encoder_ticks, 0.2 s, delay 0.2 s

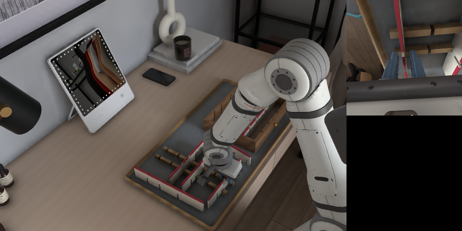R joints -20 20 136 -39 28 121, 423 59 808, 12 -27 -95, 92 40 0, 20. Torso joints 412. Camera -195 535 1779, 67 -33 -67, -49 -87 -6
1824,2278,3596,1604,2368,3428,20,412

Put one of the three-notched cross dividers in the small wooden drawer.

1825,2281,3597,1597,2364,3434,0,412
